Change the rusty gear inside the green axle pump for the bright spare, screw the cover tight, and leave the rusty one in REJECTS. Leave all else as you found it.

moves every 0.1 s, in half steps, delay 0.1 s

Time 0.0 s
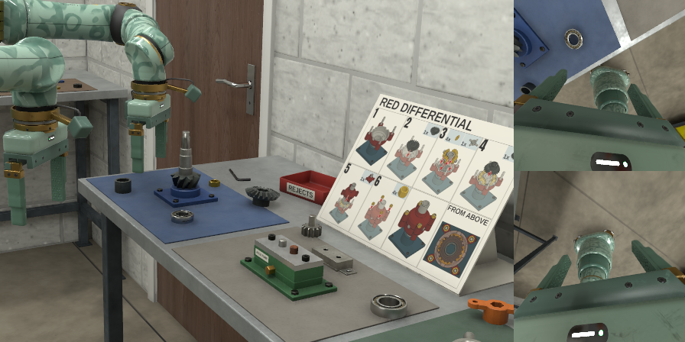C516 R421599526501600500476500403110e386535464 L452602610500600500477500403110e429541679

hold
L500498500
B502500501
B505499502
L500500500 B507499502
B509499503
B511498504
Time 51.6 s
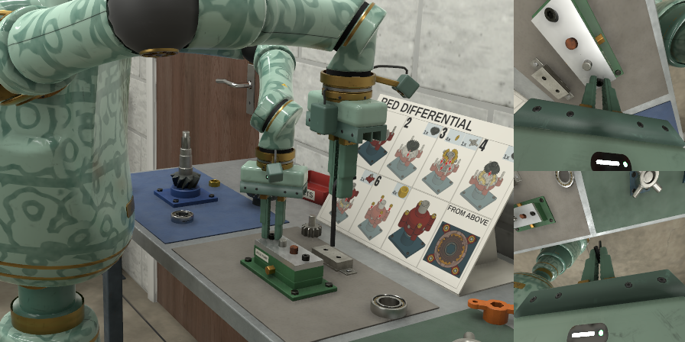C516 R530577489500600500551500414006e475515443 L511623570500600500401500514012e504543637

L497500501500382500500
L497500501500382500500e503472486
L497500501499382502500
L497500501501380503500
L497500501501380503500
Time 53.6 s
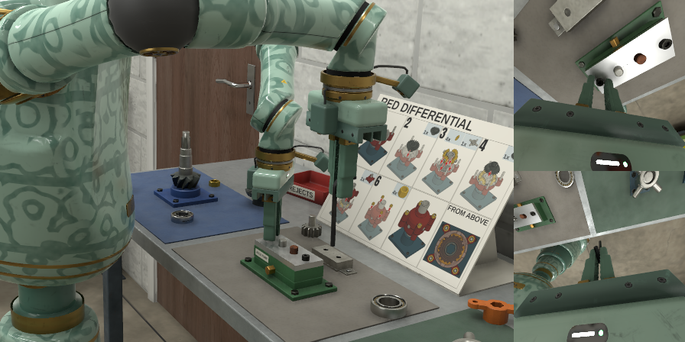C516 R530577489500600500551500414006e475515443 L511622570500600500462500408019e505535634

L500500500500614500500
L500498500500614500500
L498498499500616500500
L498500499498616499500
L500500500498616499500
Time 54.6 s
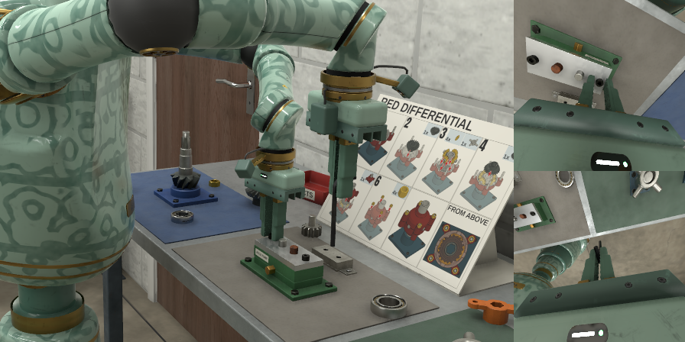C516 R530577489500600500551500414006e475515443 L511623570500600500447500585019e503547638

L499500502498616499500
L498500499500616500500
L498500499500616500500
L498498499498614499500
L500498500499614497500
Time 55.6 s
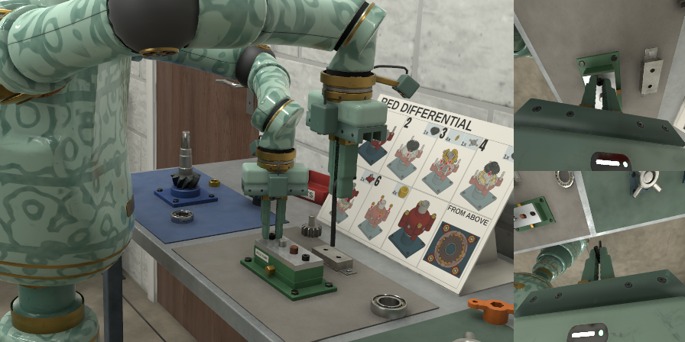C516 R530577489500600500551500414006e475515443 L511622570500600500599500510012e501556640

L499500502500500500497
L499500502500500500497
L499500502500498500497
L499500502500498500505
L499500502500500500500
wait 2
L499500502500450500500
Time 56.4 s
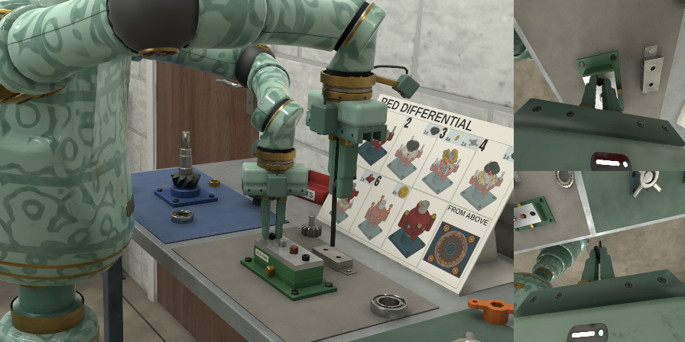C516 R530577489500600500551500414006e475515443 L511622570500600500600500509012e501556640

L499500502500400500500
L499500502502382501500
L497500501502380501500
L497500501500382500500
L497500501500380500500
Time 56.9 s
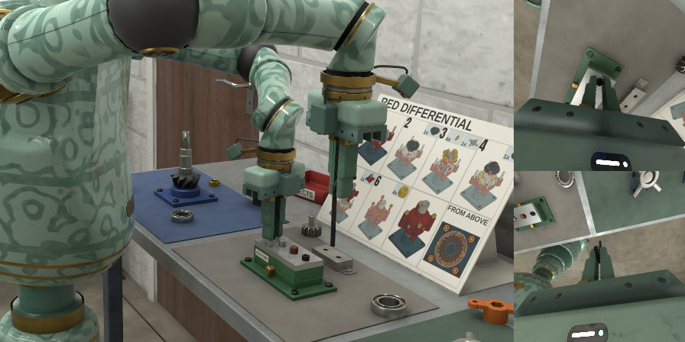C516 R530577489500600500551500414006e475515443 L511622570500600500562500578012e502552640

L497500501501382503500
L497500501501382503500
L497500501500382500500
L498500499500380500500
L498500499501380503500
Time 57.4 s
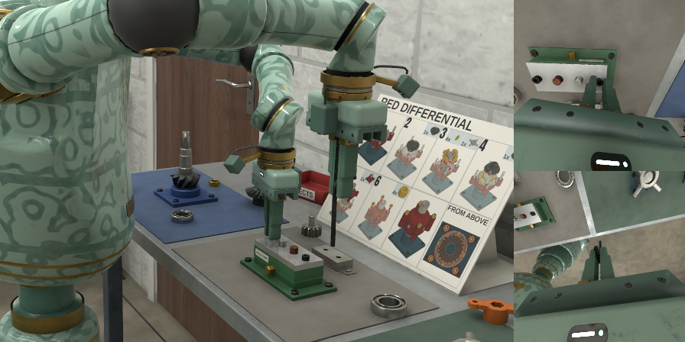C516 R530577489500600500551500414006e475515443 L511622570500600500457501590012e503547639

L498500499501382503500
L498500499500382500500
L498500499500382500500
L498500499500380500500
L498500499500380500500
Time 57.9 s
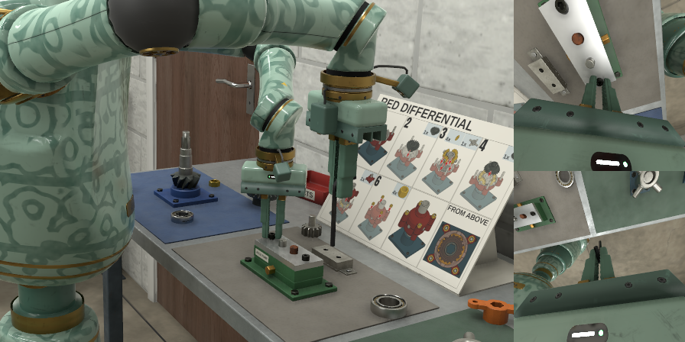C516 R530577489500600500551500414006e475515443 L511622570500600500400500500012e504542637

L498500499500380500500
L498500499499382502500
L500500500499380502500
L500500500500380500500
L500500500500382500500
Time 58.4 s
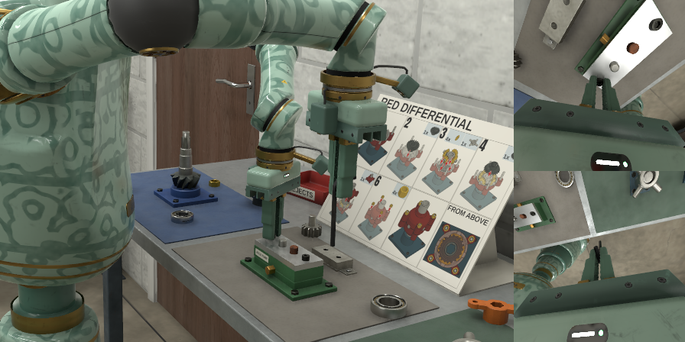C516 R530577489500600500551500414006e475515443 L511622570500600500457500409012e505536635

L500500500500382500500
L499500502500380500500
L499500502502390501500
L499500502502432501500
L499500502500476500500
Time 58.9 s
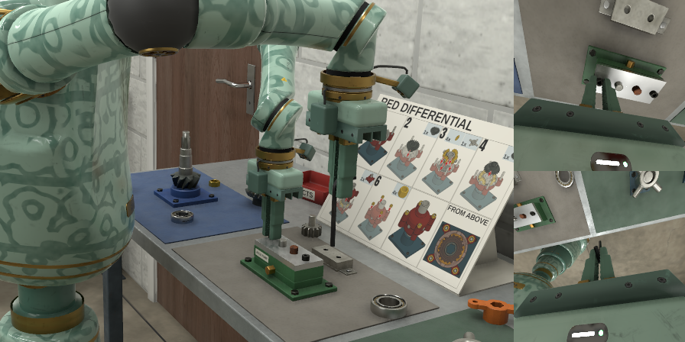C516 R530577489500600500551500414006e475515443 L511622570500600500561500421012e505530631

hold
hold
L499500502500550500510
L499500502501600498507
L499500502501618498500
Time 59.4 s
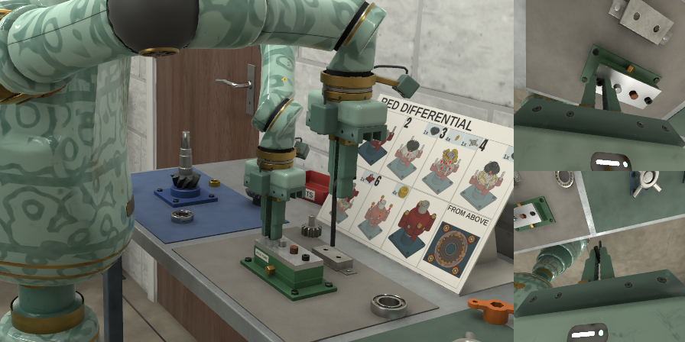C516 R530577489500600500551500414006e475515443 L511622570500600500559500419023e505530631

L500498500500620500500
L499498497500620500500
L498498499500620500500
L500500500500618500500
L500500500500618500500
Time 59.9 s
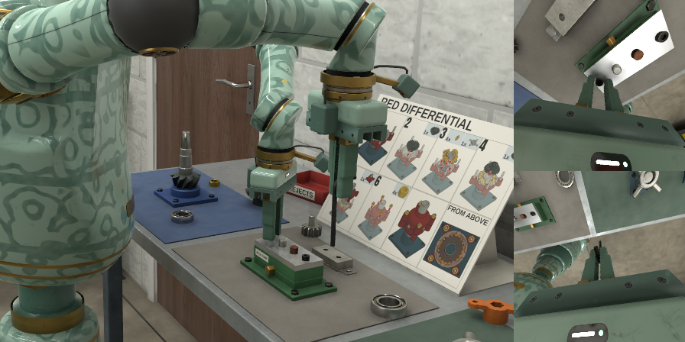C516 R530577489500600500551500414006e475515443 L511622570500600500452500412019e505536635

L500500500500618500500
L498500499500618500500
L500498500498618499500
L497498501498618499500
L497500501501620498500
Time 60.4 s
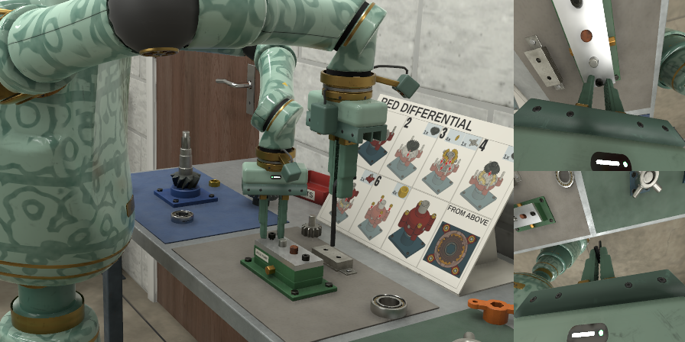C516 R530577489500600500551500414006e475515443 L511622570500600500400500504019e504542637

L500500500501620498500
L500500500500618500500
L500500500500618500500
L498498499498618499500
L498498499498618499500
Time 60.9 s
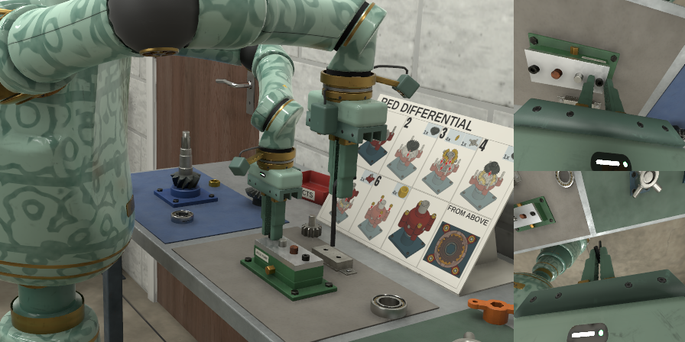C516 R530577489500600500551500414006e475515443 L511622570500600500461500592019e503548639

L500500500500620500500
L500500500501618498500
L498500499500618500500
L499498502500618500500
L499500502498618499500
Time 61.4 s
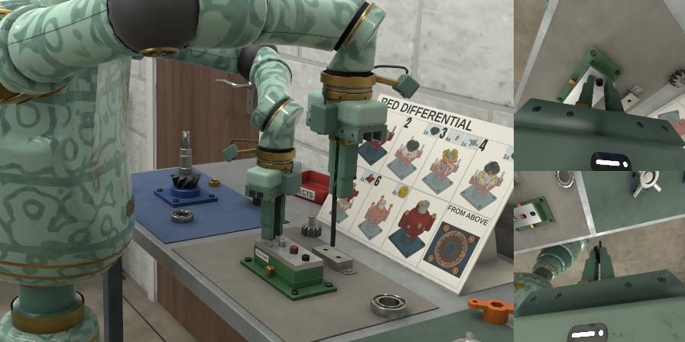C516 R530577489500600500551500414006e475515443 L511622570500600500565500576019e502553640

L500500500498612499489
L498500499500568500500
L498498499500524500500
hold
hold
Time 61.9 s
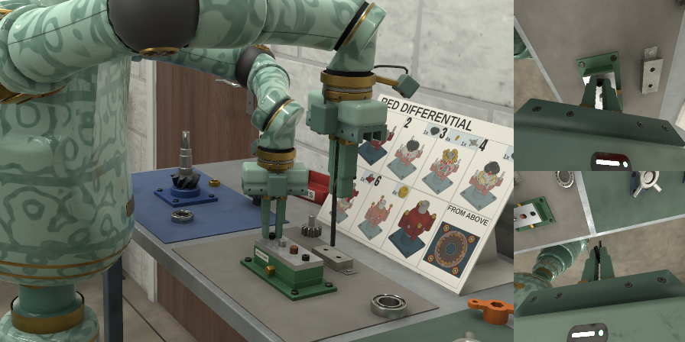C516 R530577489500600500551500414006e475515443 L511622570499600500600501510012e501556640

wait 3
L498496499
hold
hold
L498496499500450500500
L498496499500400500500
L498496499500382500500
L498496499500382500500
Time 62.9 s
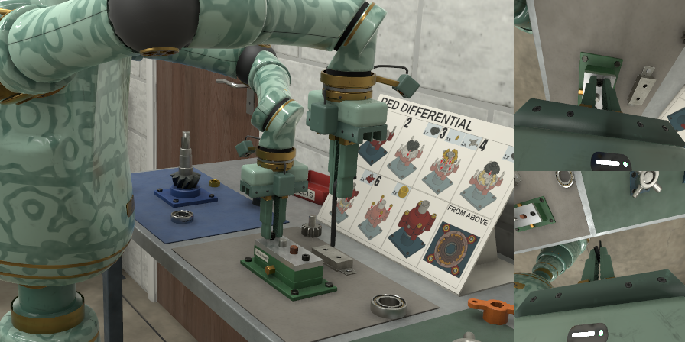C516 R530577489500600500551500414006e475515443 L511622570500600500583500555012e501555640

L498496499500382500500
L498496499500382500500
L498496499500382500500
L498496499502380501500
L498496499501380503500
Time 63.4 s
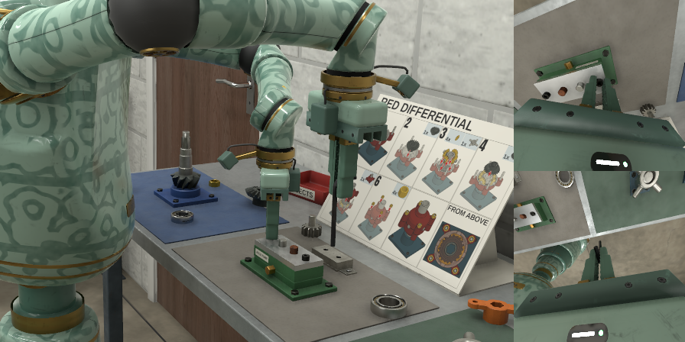C516 R530577489500600500551500414006e475515443 L511622570500600500487500599012e502549640

L498496499500382500500
L498496499500382500500
L497496501500380500500
L497496501500380500500
L497496501499380502500
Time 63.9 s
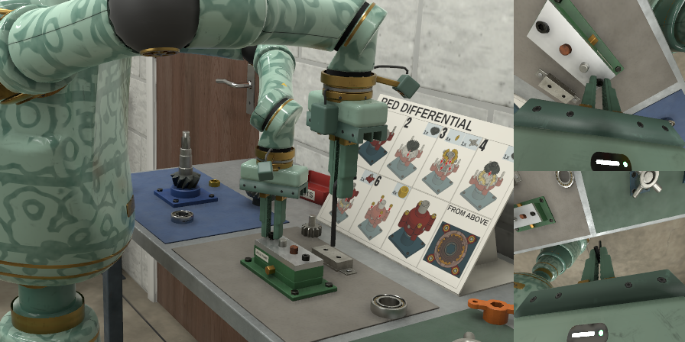C516 R530578489500600500551500414006e475515443 L511622570501600500405501531012e504544638

L497496501499382502500
L497498501502382501500
L497498501502382501500
L497498501500380500500
L496498500500380500500
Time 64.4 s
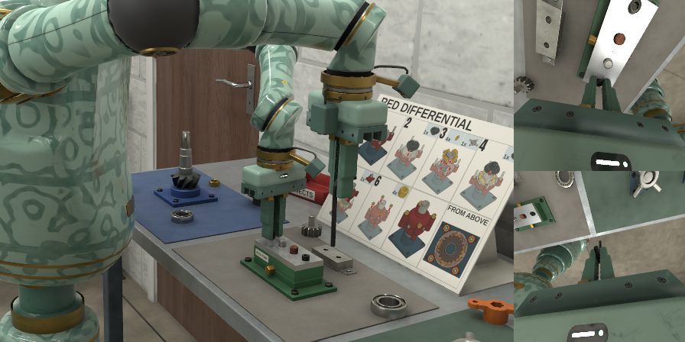C516 R530577489500600500551500414006e475515443 L511622570501600500430501428012e505538635

L496498500499380502500
L496498500499382502500e502470484
L496498500499382502500
L496498500502382501500
L496498500502390501500
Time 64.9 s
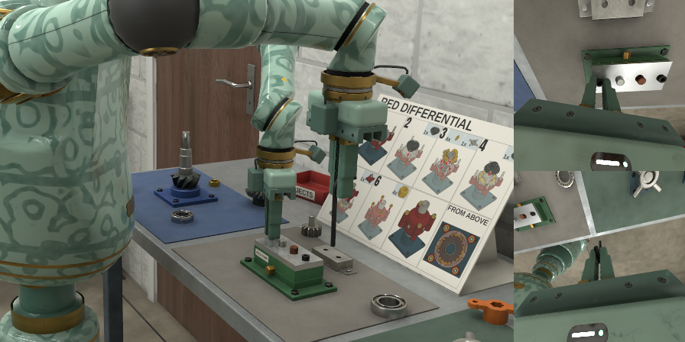C516 R530577489500600500551500414006e475515443 L511622570500600500535500406012e505531632

L496498500500430500500
hold
L496498500499496502500
hold
hold
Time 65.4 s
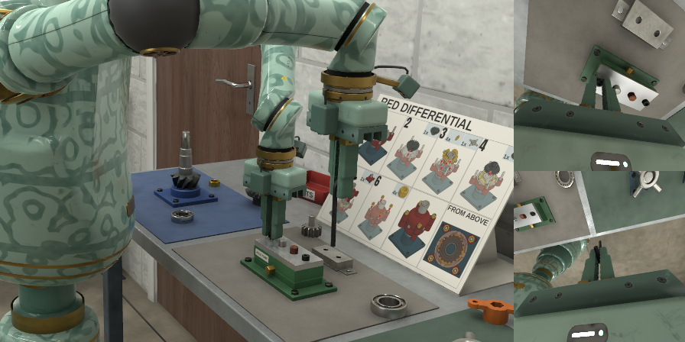C516 R530578489500600500551500414006e475515443 L511622570500600500571500429012e505527630

L496498500500548500510
L496498500500594500507
L497498501500610500500
L500500500500610500500
L502500501500608500500
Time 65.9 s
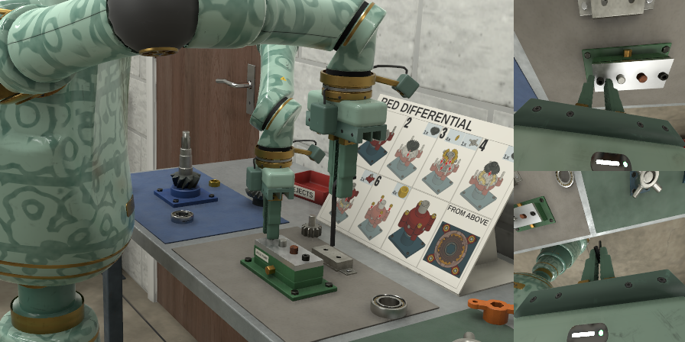C516 R530577489500600500551500414006e475515443 L511622570500600500513500401019e505531632

L500498500500610500500
L500498500500610500500
L498500499500610500500
L500500500498610499500
L500500500498608499500
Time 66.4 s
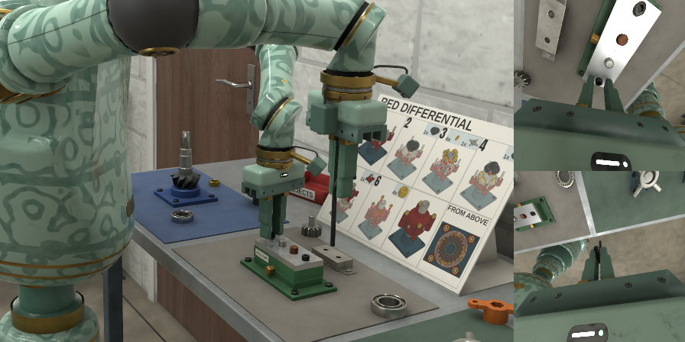C516 R530577489500600500551500414006e475515443 L511622570500600500421500438019e505537635

L498498499500610500500
L498498499501610498500
L500500500501610498500
L500500500500610500500
L499500502500608500500
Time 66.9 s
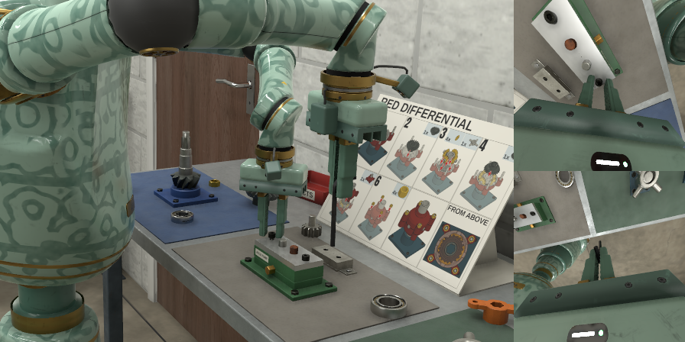C516 R530577489500600500551500414006e475515443 L511622570500600500407500537019e504542637

L499500502498608499500
L498498499498608499500
L498498499501610498500
L498500499501610498500
L500500500500610500500
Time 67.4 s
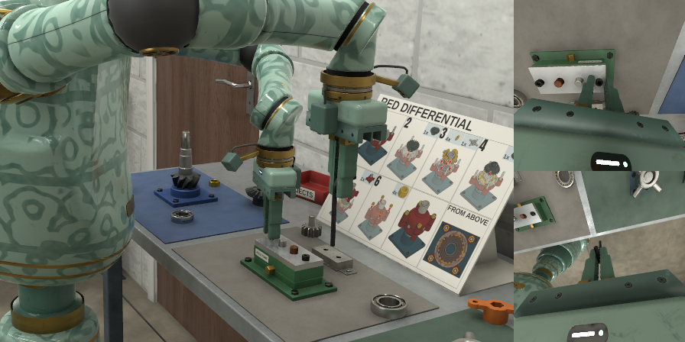C516 R530577489500600500551500414006e475515443 L511622570500600500484500599019e503547639

L500498500500610500500
L497500501500610500500
L498500499498610499500
L500500500498610499500
L500498500500608500500
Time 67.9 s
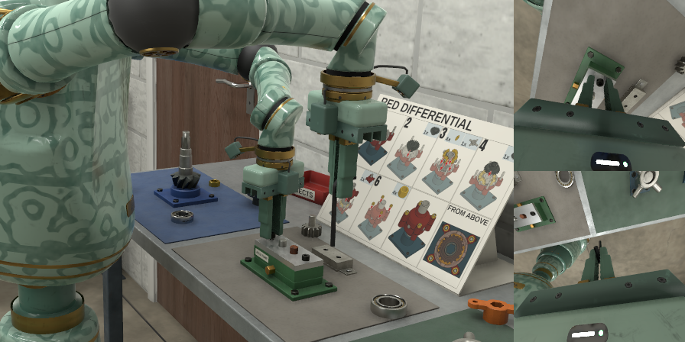C516 R530577489500600500551500414006e475515443 L511622570500600500577500564019e502552640

L500498500500602500500
L500500500500564500500
L499500502
hold
L498498499500500500489
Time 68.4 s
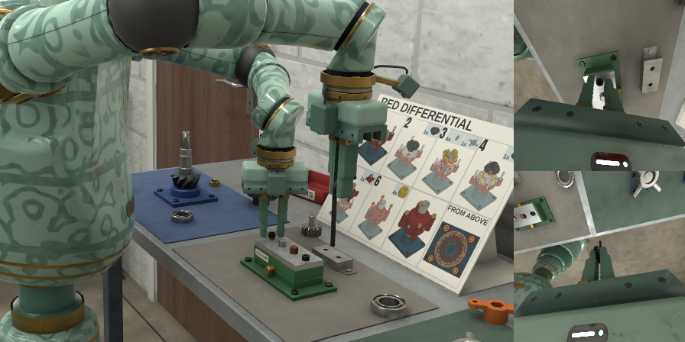C516 R530577489500600500551500414006e475515443 L511622570499600500600501510019e501556640

hold
hold
hold
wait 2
L497500501500450500500
L497500501500400500500
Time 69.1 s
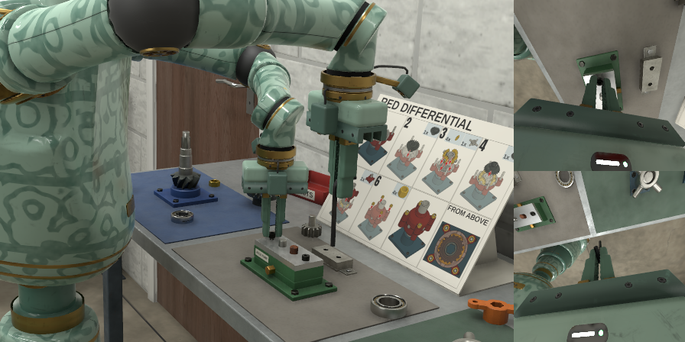C516 R530577489500600500551500414006e475515443 L511622570500600500599500515011e501555640

L497500501500382500500
L497500501500380500500
L497500501500380500500
L496500500499380502500
L496500500499380502500
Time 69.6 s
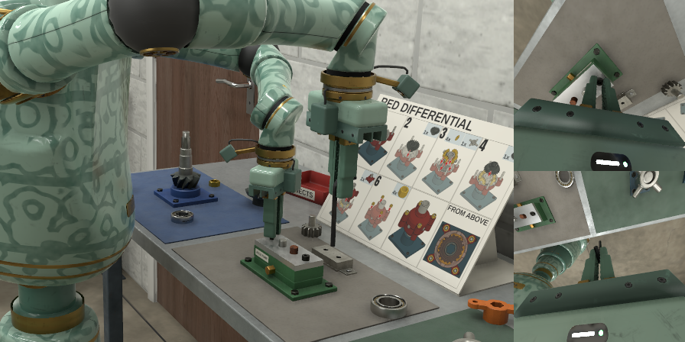C516 R530577489500600500551500414006e475515443 L511621570500600500531500595011e502551640

L496500500501382503500
L496500499501382503500
L496500499502382501500
L496500499500382500500
L496500499499382502500
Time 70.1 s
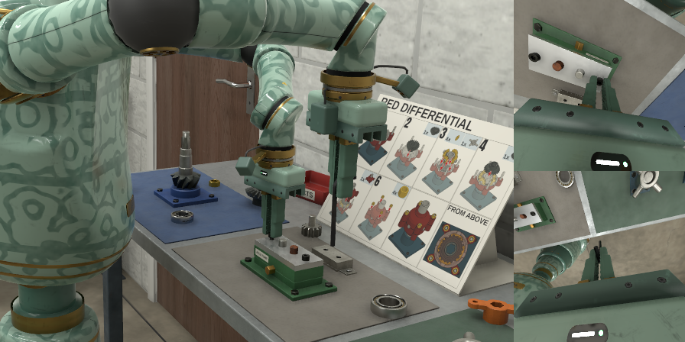C516 R530577489500600500551500414006e475515443 L511621570501600500428500569011e503545638

L496500499499382502500
L496500499500382500500
L496500499500380500500
L498500499499380502500
L498500499499380502500
